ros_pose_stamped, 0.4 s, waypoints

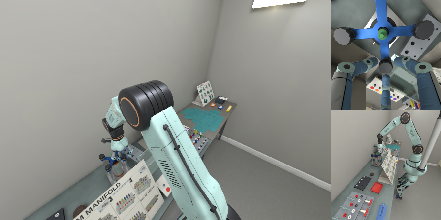R 500 0 217, 0 0 -100, 13 -99 0, 39, tips 0 -27 146, 24 14 147, -24 14 147. Base. Camera 30 143 804, 57 -63 -53, -74 -67 0
pose: {position: {x: 0.4998, y: 0.0002, z: 0.2165}, orientation: {x: -0.998, y: -0.065, z: 0.001, w: 0.001}}
gripper: {position: 0.0391}
thumb: {thumb_x: 0.0000, thumb_y: -0.0275, thumb_z: 0.1462}
index: {index_x: 0.0238, index_y: 0.0136, index_z: 0.1465}
middle: {middle_x: -0.0238, middle_y: 0.0143, middle_z: 0.1466}
base: {forward: 0.0000, left: 0.0000, turn_left: 0.000}

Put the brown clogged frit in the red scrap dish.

pose: {position: {x: 0.5018, y: 0.0256, z: 0.2601}, orientation: {x: -0.990, y: -0.144, z: 0.000, w: 0.001}}
gripper: {position: 0.0678}
thumb: {thumb_x: 0.0000, thumb_y: -0.0435, thumb_z: 0.1462}
index: {index_x: 0.0368, index_y: 0.0216, index_z: 0.1465}
middle: {middle_x: -0.0371, middle_y: 0.0214, middle_z: 0.1466}
base: {forward: 0.0000, left: -0.0003, turn_left: 0.000}
